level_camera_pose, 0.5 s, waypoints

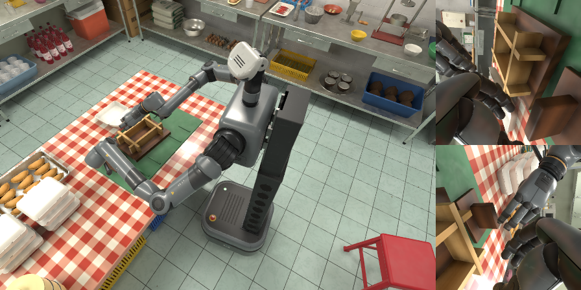R -436 981 875, -55 73 41, -59 0 -81, 33, tips 16 22 123, 26 72 125, 6 72 125, -13 40 67. L -536 1032 749, -60 70 39, -54 0 -84, 42, tips 16 -17 124, 26 -76 125, 6 -76 125, -13 -40 66. Base. Camera 1920, 2 80 60, 100 -2 0
R391745469445573541441500419033t500500500i500500500m500500500r500500500 L366758437440570539446500416042t500500500i500500500m500500500r500500500 B500500500

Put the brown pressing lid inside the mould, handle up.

R395745479445573541441500419033i500499500m500501500 L366764437440570539446500416034t500498500i500503500m500503500r500500501
